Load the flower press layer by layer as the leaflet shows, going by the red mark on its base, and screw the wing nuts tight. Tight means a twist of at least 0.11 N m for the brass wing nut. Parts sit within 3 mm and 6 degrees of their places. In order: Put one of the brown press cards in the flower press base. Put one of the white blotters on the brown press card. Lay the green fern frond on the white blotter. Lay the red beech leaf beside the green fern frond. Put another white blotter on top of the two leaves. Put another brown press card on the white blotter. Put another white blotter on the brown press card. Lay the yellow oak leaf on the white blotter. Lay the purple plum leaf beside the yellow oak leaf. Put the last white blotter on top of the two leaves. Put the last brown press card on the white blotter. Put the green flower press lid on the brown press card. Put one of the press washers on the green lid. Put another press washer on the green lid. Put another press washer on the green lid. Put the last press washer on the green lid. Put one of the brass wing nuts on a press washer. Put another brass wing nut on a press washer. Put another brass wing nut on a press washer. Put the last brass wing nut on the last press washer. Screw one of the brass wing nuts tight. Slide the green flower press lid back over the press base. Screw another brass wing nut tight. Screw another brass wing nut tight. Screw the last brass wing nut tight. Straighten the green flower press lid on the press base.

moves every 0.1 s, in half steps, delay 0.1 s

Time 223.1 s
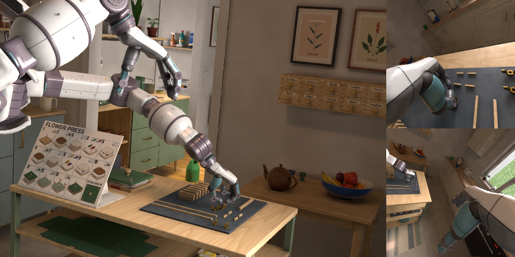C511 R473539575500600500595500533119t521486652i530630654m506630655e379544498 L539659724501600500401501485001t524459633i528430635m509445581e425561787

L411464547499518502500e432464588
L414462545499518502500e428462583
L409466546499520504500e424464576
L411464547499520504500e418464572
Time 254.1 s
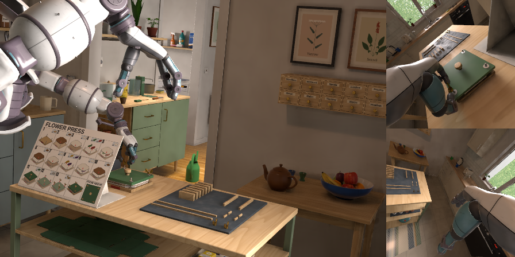C511 R473539575500600500595500533119t521486652i530630654m506630655e379545498 L434654814500600499423500564017t524468634i526417635m509444579e313557835

L499512502
L502512501
hold
hold
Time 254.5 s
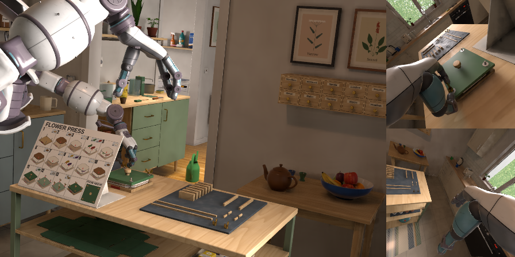C511 R473539575500600500595500533119t521486652i530630654m506630655e379545498 L434656814500600499423500564017t524468634i526417635m509444579e314557836

hold
L498506499
L500510500
L500508500
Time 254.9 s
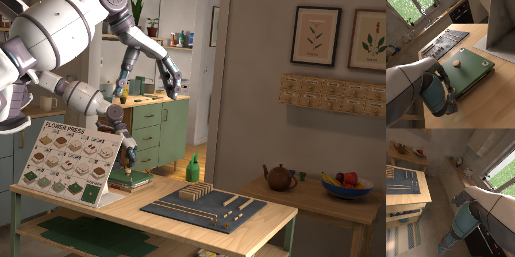C511 R472539575500600500595500533119t521486652i530630654m506630655e379545498 L434657814500600499423500564017t524468634i526417635m509444579e314557836

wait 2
L500500500
Lt501496498i501506498
Lt500499499i500502499
Lt500501500i500499500
hold
Lt500501500
Lt500501500i500499500
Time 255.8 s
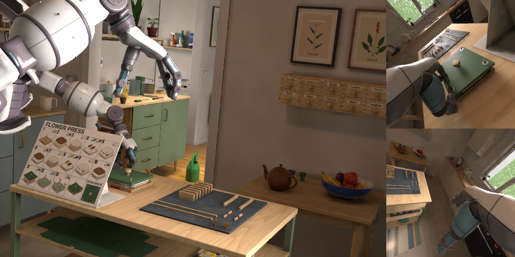C511 R473539575500600500595500533119t521486652i530630654m506630655e379545498 L434657814500600499423500564020t524470634i525415635m509444579e314557836

Lt500504501i500497500
Lt500507500i499492500m500501504
Lt500508500m500502508
Lt500504499m500502509
Lt500500499m500501509
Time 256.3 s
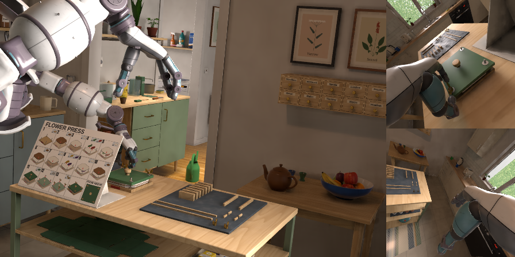C511 R473539575500600500595500533119t521486652i530630654m506630655e379545498 L434657814500600499423500564030t524478634i525408635m509446586e315557836

Lm500500506
L500496500m500499504
L500480500m500499502
L500466500e490490499
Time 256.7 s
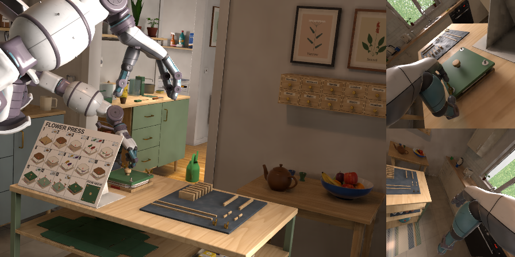C511 R473539575500600500595500533119t521486652i530630654m506630655e379545498 L434655814500600499423500564029t524476633i524407635m509445592e314557835

L500474500
Lm500500501
L498502499
hold
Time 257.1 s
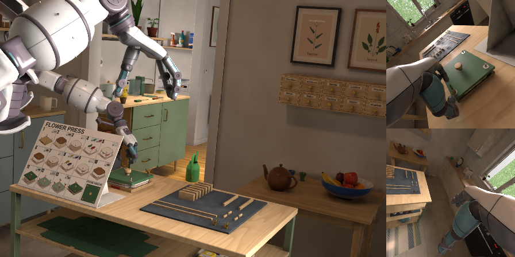C511 R473539575500600500595500533119t521486652i530630654m506630655e379545498 L434652814500600499423500564029t524476633i524407635m509445593e313556835

L503496497500498500500
L521474473500486500500
L541452445500474500500
L554450428502470501500
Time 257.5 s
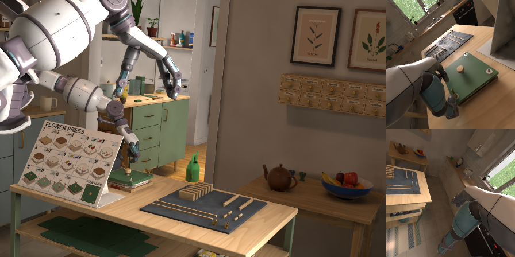C511 R472539575501600500595500533119t521486652i530630654m506630655e379545498 L440646807499600499415500553029t524476633i524407635m509445593e314555836

L559460419502470499500e545480503
L564470417501468498500e560476503
L564474417501466498500e564490502
L563480414501468498500e573496501
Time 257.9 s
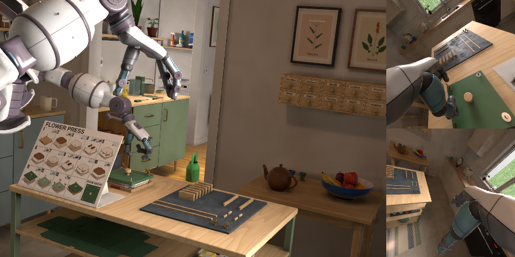C511 R473539575500600500595500533119t521486652i530630654m506630655e379545498 L454639789499600500405499531029t524476633i524407635m509445593e326552836

L565480415501468498500e587490496
L565482415501468498500e594488492
L563484412501468498500e602492486
L564488410501468498500e610496480
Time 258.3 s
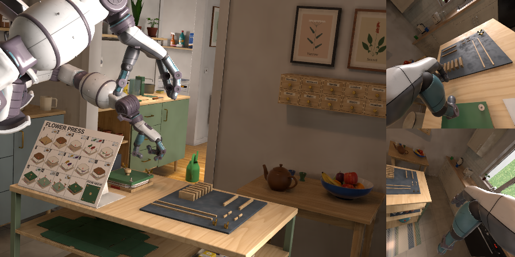C511 R472539575500600500595500533119t521486652i530630654m506630655e379544498 L468636770499600500400499508029t524476633i524407635m509445593e347549835

L565494413501468498500e616500474
L567496415501468498500e621502465
L565498413501468498500e624504455
L563500412501466498500e624506447
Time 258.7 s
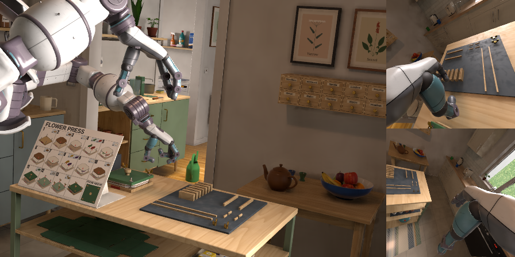C511 R473539575501600500595500533119t521486652i530630654m506630655e379545498 L482635752500600499401500483029t524476633i524407635m509445593e373549828

L563506412502466499500e624508439
L563512412502468501500e623512430
L563512412502470501500e619514422
L563516414502468501500e613516414
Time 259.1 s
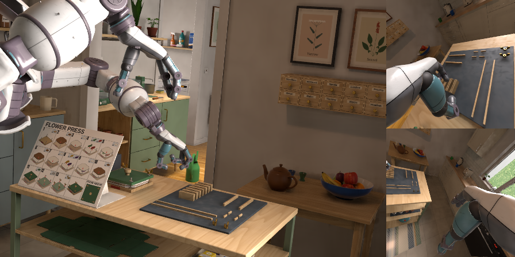C511 R473539575500600500595500533119t521486652i530630654m506630655e379545498 L495636736499600499407499463029t524476633i524407635m509445593e399551813

L563520414501468498500e607520406
L563520414501468498500e600522402
L561526414502468501500e593528396
L560528416502468501500e585532389
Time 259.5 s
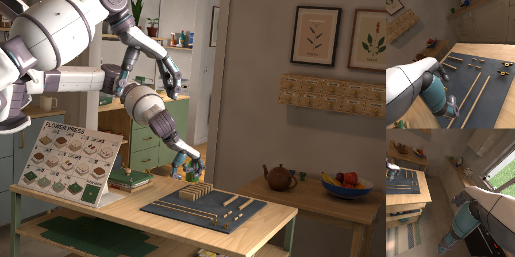C511 R473539575500600500595500533119t521486652i530630654m506630655e379545498 L510642716499600499421499439029t524476633i524407635m509445593e421557793

L562524416502468499500e577530387
L558532415500466500500e570536383
L558536417500466500500e561540378
L559530421502470499500e551536377
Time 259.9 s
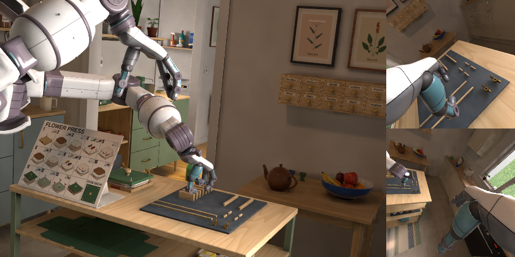C511 R473539575500600500595500533119t521486652i530630654m506630655e379545498 L522647700499600499436499423029t524476633i524407635m509445593e437564768

L553534426502472499500e542536379
L544542436500474500500
L535542452501478498500e518550411
L518548474501488498500e503562447
